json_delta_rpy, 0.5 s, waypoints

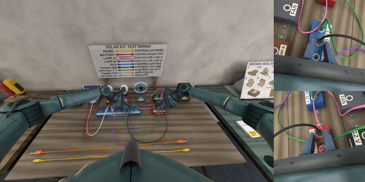R 520 -174 57, -1 71 -70, 100 2 0, 24. L 517 35 57, 1 -64 -77, -100 -1 0, 24. Base. Camera 113 -4 570, 75 -3 -67, -5 -100 0

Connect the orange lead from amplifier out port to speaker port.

{"right": {"position": {"x": -10.6, "y": -20.3, "z": 64.4}, "rotation": {"roll": -7.0, "pitch": -0.2, "yaw": -0.1}}, "left": {"position": {"x": -18.4, "y": 67.2, "z": 77.5}, "rotation": {"roll": 8.0, "pitch": 0.0, "yaw": -0.3}}, "base": {"forward": -0.1, "left": -0.1, "turn_left": 0.0}}
